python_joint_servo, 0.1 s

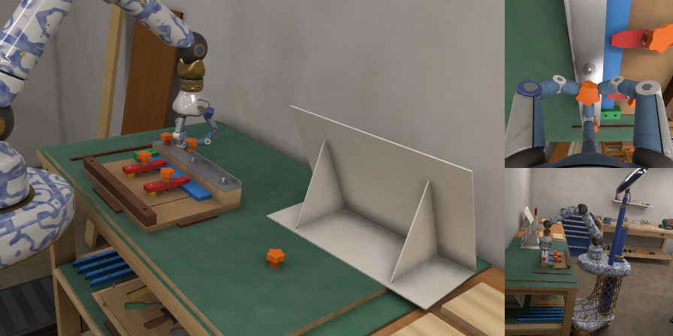R joints -5 29 -5 99 3 52 -148, 536 10 110, 1 0 -100, -84 55 -1, 29, tips 0 -23 131, 19 11 131, -19 11 132. Torso joints 531. Base. Camera -132 -1052 593, 59 71 -39, 79 -61 8
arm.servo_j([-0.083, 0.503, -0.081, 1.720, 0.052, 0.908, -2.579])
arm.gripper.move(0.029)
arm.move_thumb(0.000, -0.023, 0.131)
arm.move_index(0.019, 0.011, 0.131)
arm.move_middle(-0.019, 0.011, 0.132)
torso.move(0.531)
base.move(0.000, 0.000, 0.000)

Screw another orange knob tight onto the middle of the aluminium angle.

arm.servo_j([-0.080, 0.509, -0.085, 1.718, 0.049, 0.911, -2.575])
arm.gripper.move(0.014)
arm.move_thumb(0.000, -0.020, 0.130)
arm.move_index(0.015, 0.007, 0.129)
arm.move_middle(-0.015, 0.007, 0.130)
